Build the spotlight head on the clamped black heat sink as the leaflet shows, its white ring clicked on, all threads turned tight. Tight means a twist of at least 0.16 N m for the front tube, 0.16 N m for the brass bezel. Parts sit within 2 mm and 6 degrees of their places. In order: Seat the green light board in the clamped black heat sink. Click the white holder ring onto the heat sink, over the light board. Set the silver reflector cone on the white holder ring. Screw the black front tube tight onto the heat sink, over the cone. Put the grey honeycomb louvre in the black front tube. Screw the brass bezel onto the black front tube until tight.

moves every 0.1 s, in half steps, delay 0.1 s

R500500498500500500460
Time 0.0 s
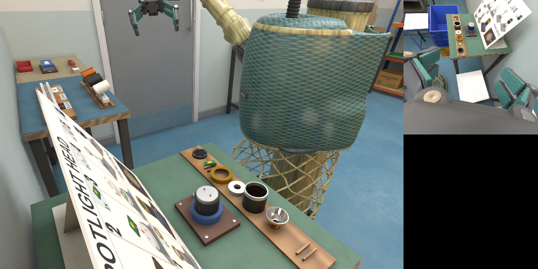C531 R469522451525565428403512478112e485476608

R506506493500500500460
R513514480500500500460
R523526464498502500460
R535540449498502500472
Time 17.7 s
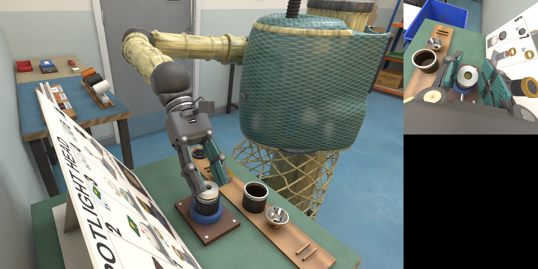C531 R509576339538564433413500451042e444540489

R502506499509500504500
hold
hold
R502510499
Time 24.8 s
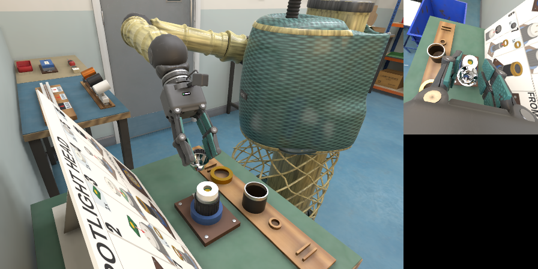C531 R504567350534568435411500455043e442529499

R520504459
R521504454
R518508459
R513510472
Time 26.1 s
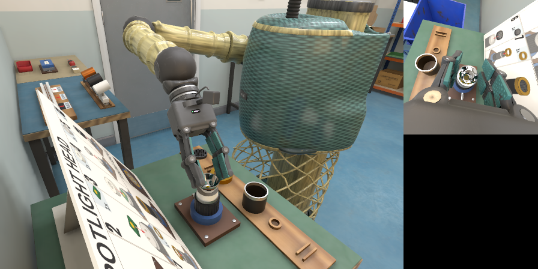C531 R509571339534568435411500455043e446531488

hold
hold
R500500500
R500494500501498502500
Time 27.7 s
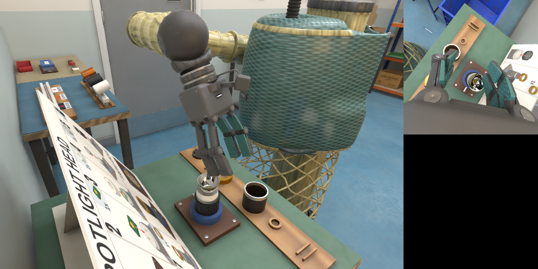C531 R519564342540588473443500418064e456527471

R523500507510472519500
R523500507510472517500
R519502507508474516500
R515502506505478514500
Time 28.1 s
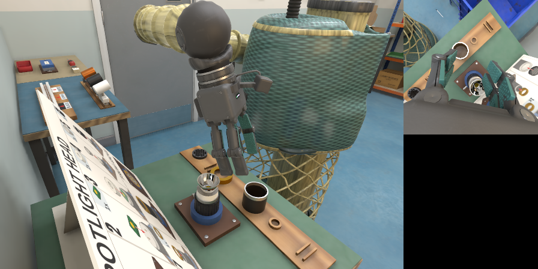C531 R523564344533594487462501408064e462522464

R511500505504484511500
hold
R502502500501498502500
hold
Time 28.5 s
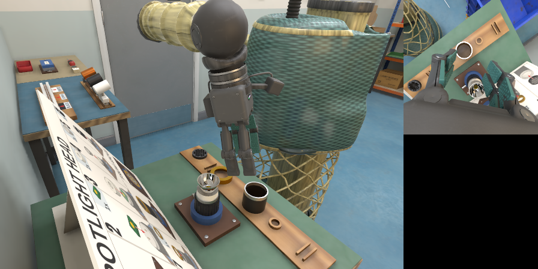C531 R525564344527596492471500404064e466519460

hold
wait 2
R498498501 B500500502
R495498503 B500500504
R495500503 B500500506
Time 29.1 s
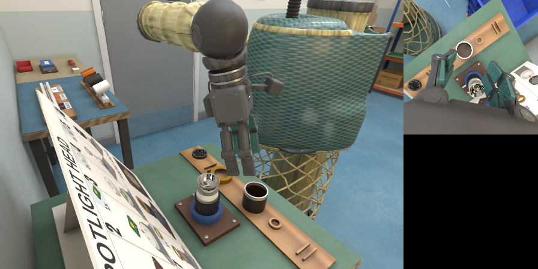C531 R525564345527596492471500404064e466519460

R493500504500502500500 B500500508
R488500506 B500500510
R486500507500504500500 B500500512
R482500508500504500500 B500500514
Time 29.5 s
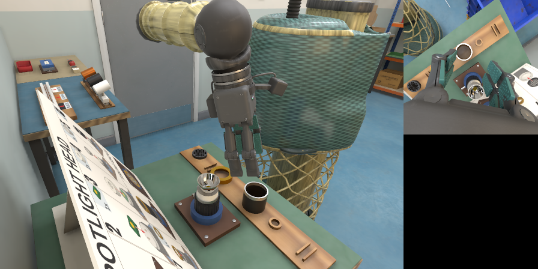C531 R527564344527596493473500404064e466519458

R477500511500504500500 B500500516
R472500514500506500500 B500500517
R470500515500506500500 B500500518
R468500515500506500500 B500500519
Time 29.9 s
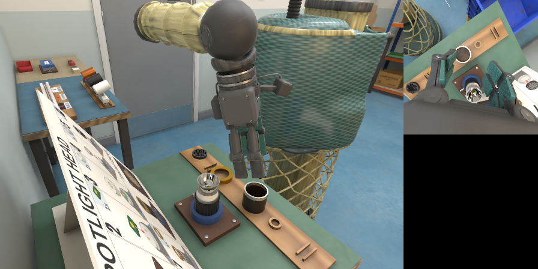C531 R529564343527596493473500404064e464519456

R463498516500506500500 B500500521
R461498518500508500500 B500500522
R459500519500508500500 B500500522
R459500519500508500500 B500500523
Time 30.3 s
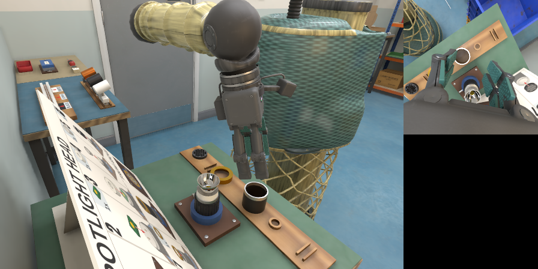C531 R530564342527596493474500403064e462519453

R454500520500508500500 B500500524
R454500520500508500500 B500500524
R452500522500510500500 B500500524
R452500522500510500500 B500500524
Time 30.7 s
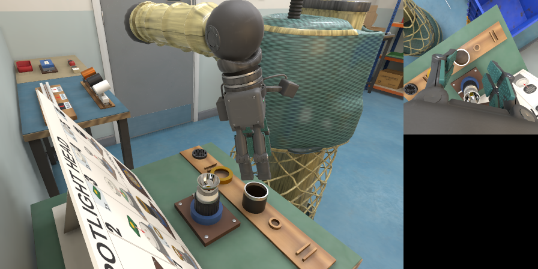C531 R531564342528596493475500403064e458519451

R452500522500510500500 B500500524
R452500522502510500500 B500500523
R452498522502508500500 B500500522
R452498522500508500500 B500500522
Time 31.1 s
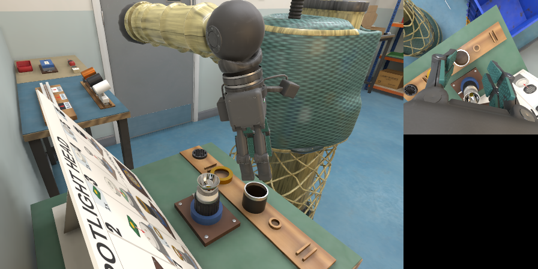C531 R531564342528596493475500403064e455519449

R456500521500508500500 B500500521
R457500519500508500500 B500500520
R459498519500508500500 B500500518
R461498519500508500500 B500500517
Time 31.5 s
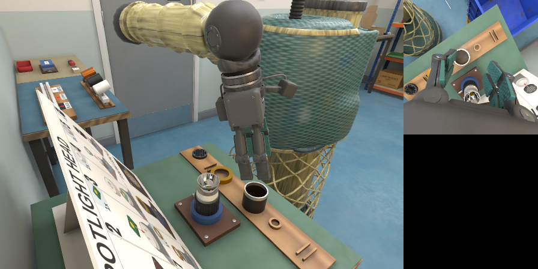C531 R531564342528596493475500403064e451519447

R461500518500508500500 B500500516
R466500515500508500500 B500500514
R468500513502506500500 B500500512
R472500514501504502500 B500500510
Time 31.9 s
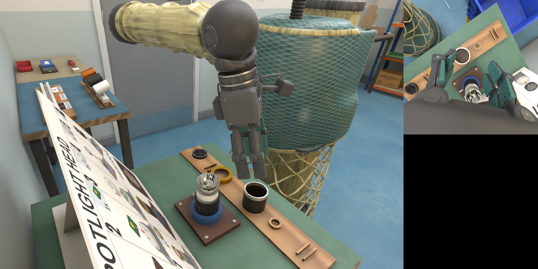C531 R529564343528596492474500404064e448519447

R474500512500504502500 B500500509
R479500510500504500500 B500500507
R484500508500504500500 B500500504
R486500507500504500500 B500500502
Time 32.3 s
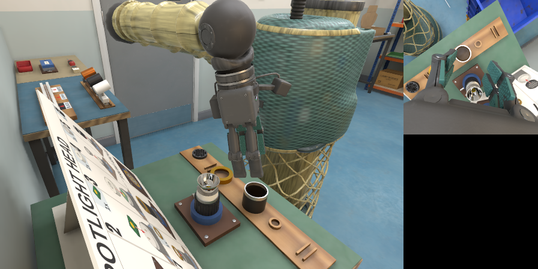C531 R528564343527596492473500404064e446519447

R488498506
R491500504
R493500503
R498500501500502500500
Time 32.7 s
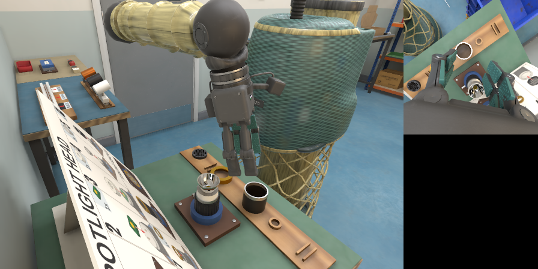C531 R526564344527596492472500404064e445519449

hold
hold
hold
R502502500500494502500
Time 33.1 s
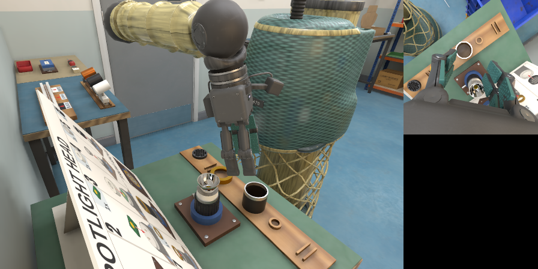C531 R525564345527596492471500404064e445519449

R504506501501488504500
R508512502503480507500
R510516502503474507500
R512520503502468509500
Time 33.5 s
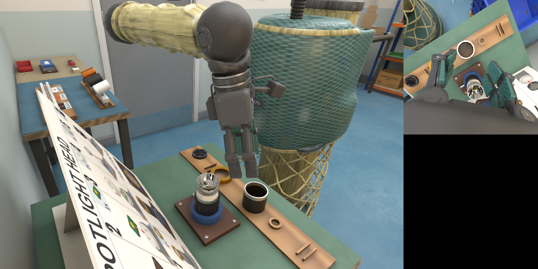C531 R526566345524597496482500402064e446519447

R511520505500466510500
R512518503500466510500
R512518503500466510500
R510520502499468512500
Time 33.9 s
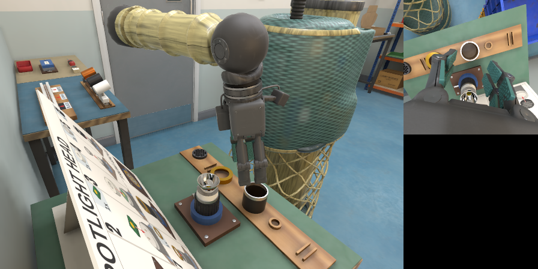C531 R529570346518598501508500400064e449521443

R510520502499468512500
R512518503498466510500
R512520503498466510500
R510520502496468509500
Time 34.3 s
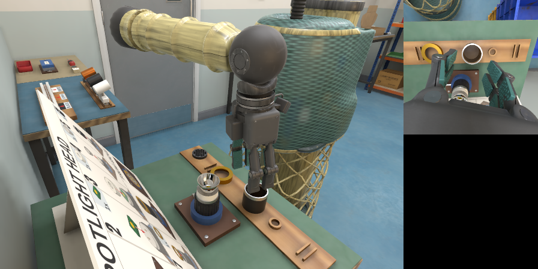C531 R531575346510599503533500405064e452521439

R512518503496468509500
R512516503496468509500
R510516502496472507500
R506512501497478505500
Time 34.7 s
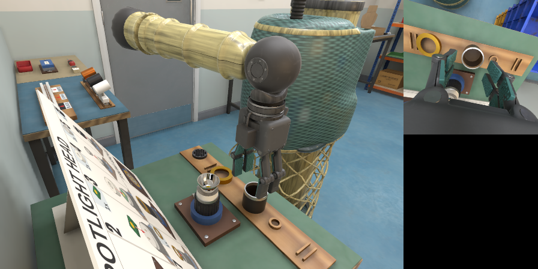C531 R533579347502600502554500416064e454521437

R504508501497486503500
R502504500498494501500
hold
hold
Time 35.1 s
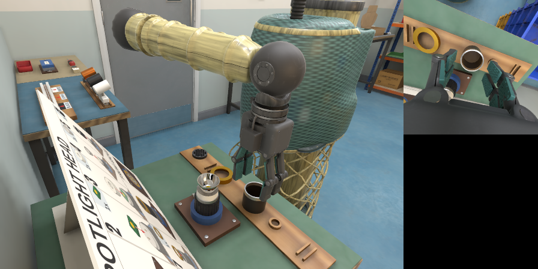C531 R534581347500600500562500421064e454522436

R505508503
R509520504e499516496
R507534504
R502542500
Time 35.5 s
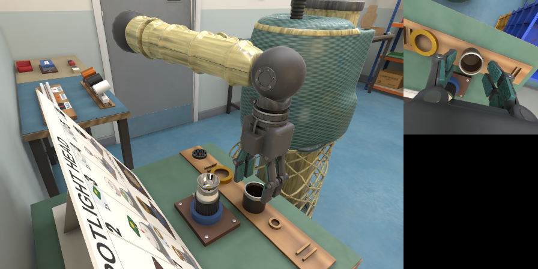C531 R535584348500600500562500421064e454523436

R500536500
R502526500
R502514500
hold
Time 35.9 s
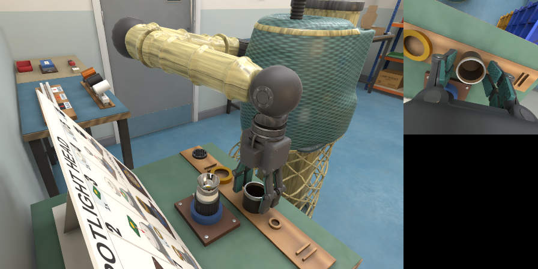C531 R535591348500600500562500421064e454527435

hold
R500498500500500500479
hold
hold
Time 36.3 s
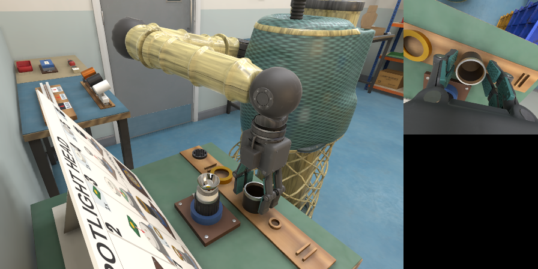C531 R535591348500600500562500421053e454527435

hold
R500498500
R500484500500496500500
R498468500500492500490
R497456497500482500500
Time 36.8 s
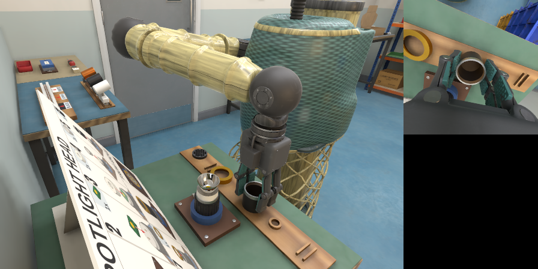C531 R535590348500600500562500421049e454527435

R493452494500474500500
R488450489500468500500
R485450486500464500500
R482452481500464502500
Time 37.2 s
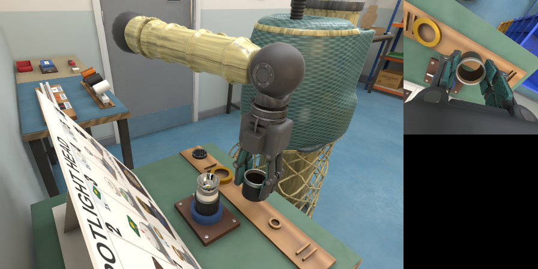C531 R533580346501600500576499435049e454523436

R476456478501466502500
R473462473502466500500
R470468470500464500500e503504495
R466474469500464500500e504508493
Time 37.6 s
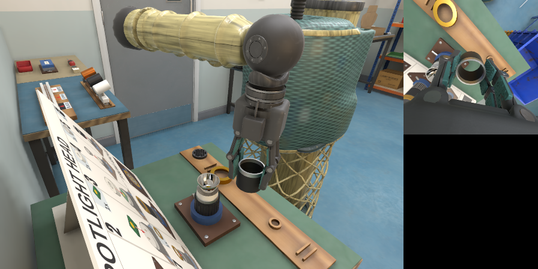C531 R529571342500600500589500454049e455521435

R465478467500466500500e503506495
R463484465500466502500e506506491
R461490464500464502500
R463494465500466502500
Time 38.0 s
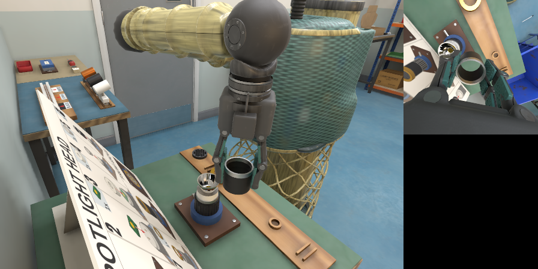C531 R521565334501600500598499482049e456523434

R467496467500472500500
R476498478498480500500
R485500486498486501500
R491500494500492502500
